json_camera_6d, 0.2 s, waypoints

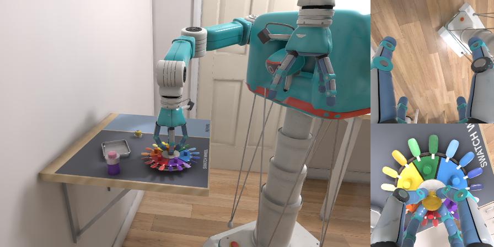R -42 68 700, -3 92 38, 11 38 -92, 21, tips 0 -17 123, 17 0 123, 0 17 123, -18 0 123. L 241 -69 503, -3 92 38, -41 -36 84, 126, tips 0 73 123, 73 0 123, 0 -73 123, -73 0 123. Base. Camera 383, 3 -93 -38
{"right": {"position": [-0.042, 0.068, 0.700], "rotation": [0.993, -0.016, 0.113, 0.110, 0.383, -0.917], "gripper": 0.021, "thumb": [0.000, -0.017, 0.123], "index": [0.017, 0.000, 0.123], "middle": [0.000, 0.017, 0.123], "ring": [-0.018, 0.000, 0.123]}, "left": {"position": [0.241, -0.069, 0.503], "rotation": [-0.910, 0.135, -0.392, -0.413, -0.360, 0.836], "gripper": 0.126, "thumb": [0.000, 0.073, 0.123], "index": [0.073, 0.000, 0.123], "middle": [0.000, -0.073, 0.123], "ring": [-0.073, 0.000, 0.123]}, "base": [0.000, 0.000, 0.000]}

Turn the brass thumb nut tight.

{"right": {"position": [-0.042, 0.068, 0.700], "rotation": [0.992, -0.019, 0.126, 0.124, 0.377, -0.918], "gripper": 0.007, "thumb": [0.000, -0.013, 0.122], "index": [0.011, 0.000, 0.121], "middle": [0.000, 0.011, 0.121], "ring": [-0.012, 0.000, 0.121]}, "left": {"position": [0.241, -0.068, 0.503], "rotation": [-0.910, 0.130, -0.394, -0.414, -0.356, 0.838], "gripper": 0.126, "thumb": [0.000, 0.073, 0.123], "index": [0.073, 0.000, 0.123], "middle": [0.000, -0.073, 0.123], "ring": [-0.073, 0.000, 0.123]}, "base": [-0.001, 0.000, 0.000]}
